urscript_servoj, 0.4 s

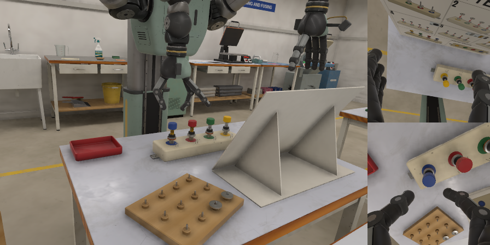R joints 117 49 -123 135 -69 4 111, 384 -227 165, 0 1 -100, 49 87 1, 42, tips 0 -31 145, 23 104 128, 0 29 147, -23 104 128. L joints 124 9 -126 75 -71 40 -118, 614 90 311, 0 0 -100, 0 -100 0, 126, tips 0 76 145, 23 -74 147, 0 -74 147, -23 -74 147. Torso joints 783. Base. Camera 982 -713 357, -71 63 -30, 65 76 7
servoj([2.0334, 0.8597, -2.1416, 2.3568, -1.2094, 0.0620, 1.9391]) # right
rq_move(170) # right
set_thumb([0.000, -0.031, 0.145]) # right
set_index([0.023, 0.104, 0.128]) # right
set_middle([0.000, 0.029, 0.147]) # right
set_ring([-0.023, 0.104, 0.128]) # right
servoj([2.1664, 0.1504, -2.1940, 1.3056, -1.2323, 0.7004, -2.0548]) # left
rq_move(0) # left
set_thumb([0.000, 0.076, 0.145]) # left
set_index([0.023, -0.074, 0.147]) # left
set_middle([0.000, -0.074, 0.147]) # left
set_ring([-0.023, -0.074, 0.147]) # left
set_torso([0.783])
set_base([0.000, 0.000, 0.0000])

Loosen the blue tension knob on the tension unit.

servoj([1.9810, 0.8628, -2.1356, 2.3421, -1.2064, 0.0211, 2.2154]) # right
set_index([0.023, 0.104, 0.129]) # right
set_ring([-0.023, 0.104, 0.129]) # right
servoj([2.1607, 0.1350, -2.2112, 1.2665, -1.2315, 0.7147, -2.0786]) # left
set_base([0.000, 0.000, 0.0002])
